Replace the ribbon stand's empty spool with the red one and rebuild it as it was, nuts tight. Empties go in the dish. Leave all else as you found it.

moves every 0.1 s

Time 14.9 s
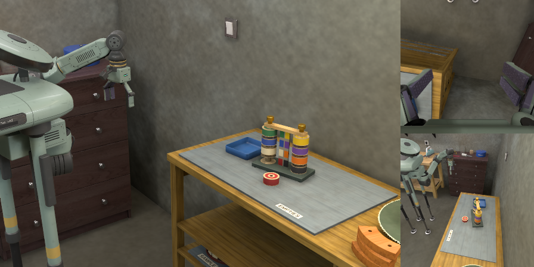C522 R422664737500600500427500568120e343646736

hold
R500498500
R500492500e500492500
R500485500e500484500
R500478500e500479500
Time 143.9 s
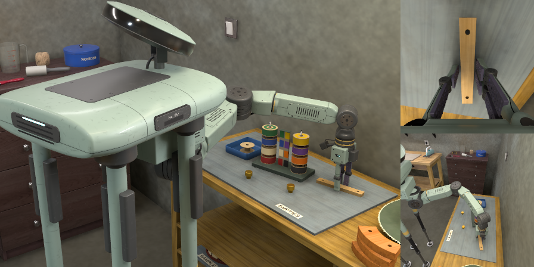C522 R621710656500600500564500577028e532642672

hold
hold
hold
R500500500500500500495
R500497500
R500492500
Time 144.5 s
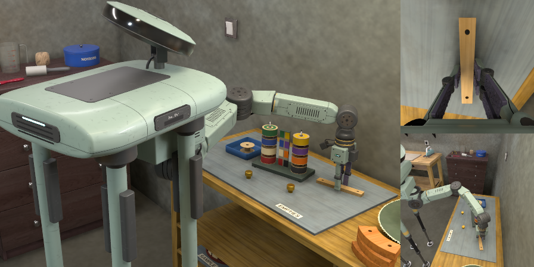C522 R621710656500600500564500577024e532641672

R501486504
R504480510
R504474518
R501469526
R497464533
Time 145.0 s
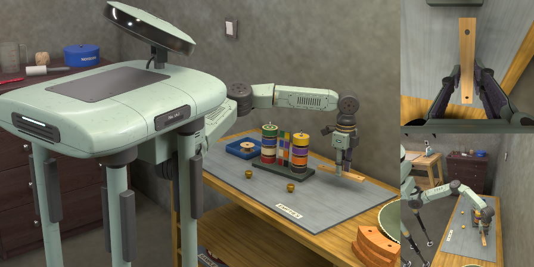C522 R622697664500600500564500577024e532637671

R491463533
R486464532
R482464531
R478466530
R474468529
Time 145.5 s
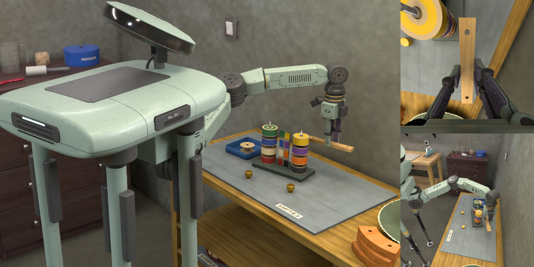C522 R614678681500600500564500577024e524629672

R470469527
R466471525
R463475521
R458479518
R457486512e461493508
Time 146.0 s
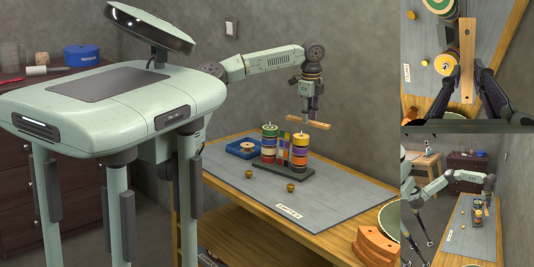C522 R594663694501600500564500577024e507622675

R457495505
R463502498e462500507
R476506494e477509508
R487507494e488512508
R494506496e496508505
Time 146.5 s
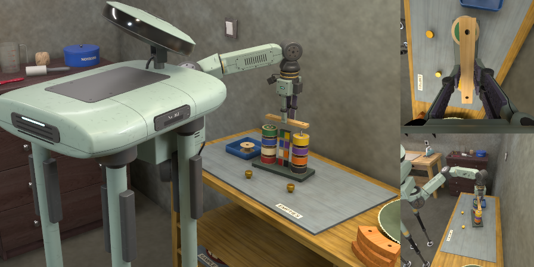C522 R577663693500600500564500577024e490624679

R498503498
hold
hold
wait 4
R501501499
R501503499
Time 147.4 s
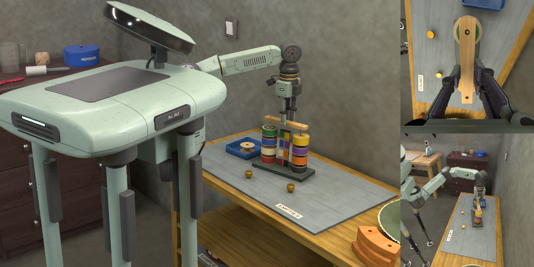C522 R577664692500600500564500577024e490624679

R500505500
R500505500
R500505500
R500505500
R500505500
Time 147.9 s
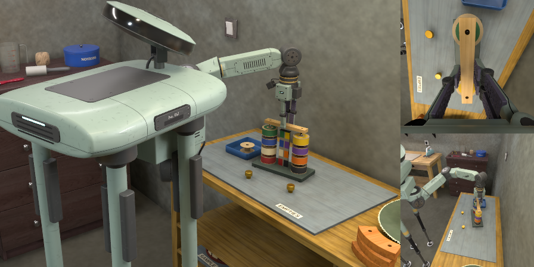C522 R577667693500600500564500577024e490626680

R500505500
R500506500
R500506500
R500505500
R500504500
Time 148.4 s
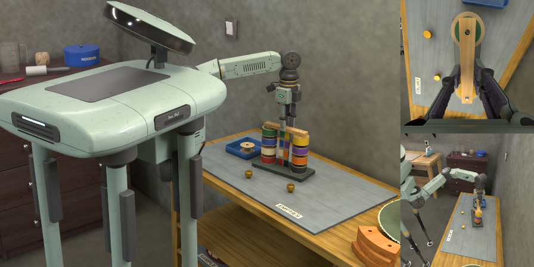C522 R577670693500600500564500577024e489627681

hold
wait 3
R500501500500500500518
hold
hold
hold
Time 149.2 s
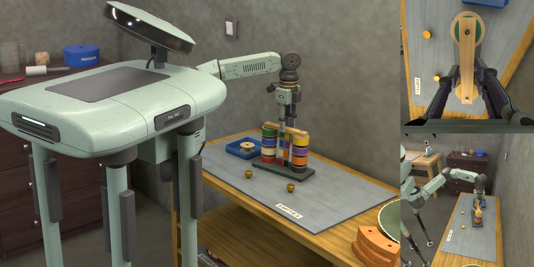C522 R577670693500600500564500577036e489627681

hold
hold
R500496500
R500490500
R501483497
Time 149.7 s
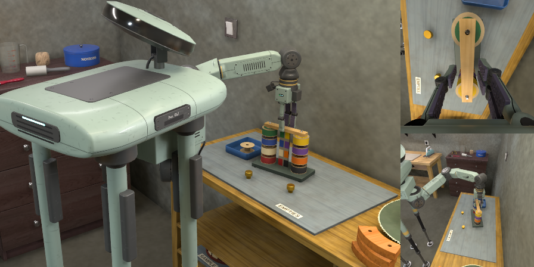C522 R577668693500600500564500577042e489626680

R503477491500501500500
R503479480500503500500
R500490467500504500500
R497503459500505500496
R495516456500506500500
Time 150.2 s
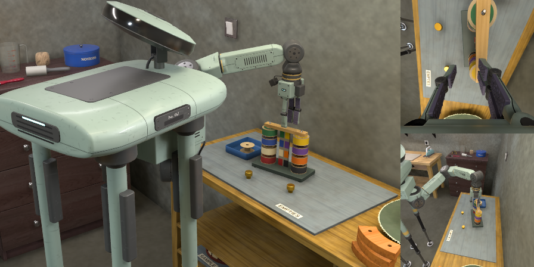C522 R577662679500600500569500573042e489621678

R494526457500506501500
R494533459499506501500e497511506
R496538464499506500500e500515507
R498542468499506500500e503515507
R501544473499506500500e507516507
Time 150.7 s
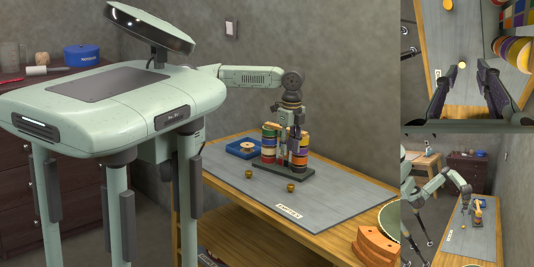C522 R575680657500600500577500564038e488626680

R503543479499506500500e510516506
R504537485500505500500e510515505
R504527491500505499500e508514504
R503517496500505499500
R502509499
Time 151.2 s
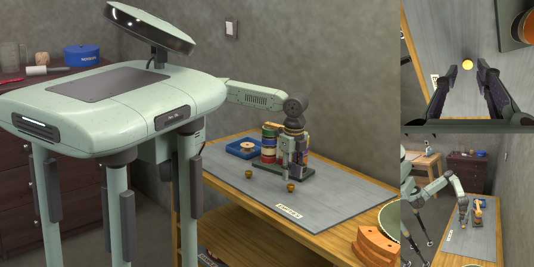C522 R577698650500600500583500556038e493634683

R501504500500501500500
hold
hold
hold
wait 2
R500504500
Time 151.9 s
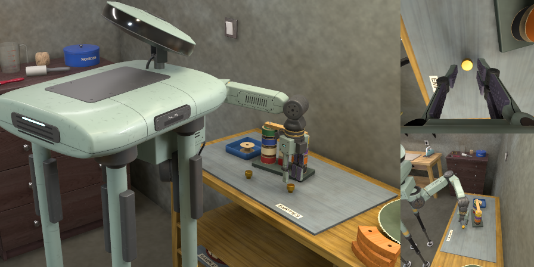C522 R577699650500600500583500555038e493634683

R500509500
R500515500
R500518499
R500516499
R501511500
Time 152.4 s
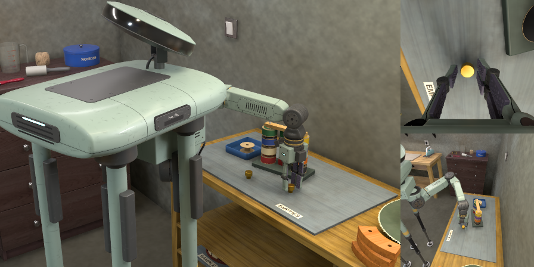C522 R577707650500600500583500555038e494637684

R500506500
R500503501
hold
hold
R500500500500500500483
hold
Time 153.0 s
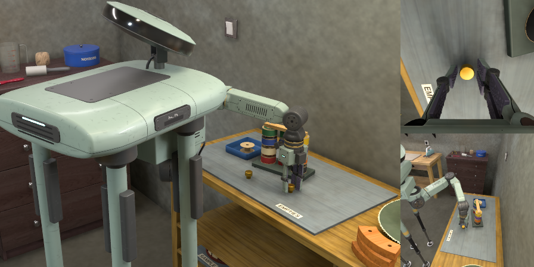C522 R577709650500600500583500555038e494638684

hold
hold
hold
hold
R500499500
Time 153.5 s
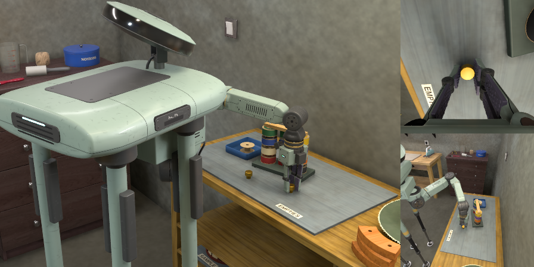C522 R577709650500600500583500555025e494638684

R500493500500500500495
R501485500
R504473500500497500500
R507461502500494500500
R509454506500490500500
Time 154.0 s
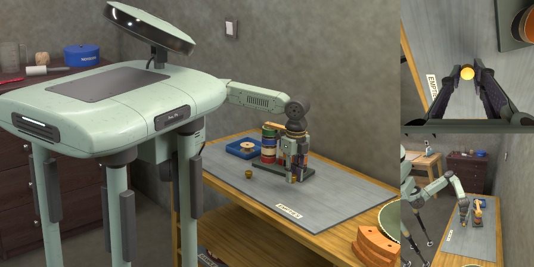C522 R579697651500600500581499559025e494633682

R511451511499486500500e505480491
R512450517499483500500e505480491
R511453522500482500500e505480490
R510458528501482500500
R510462535501482500500
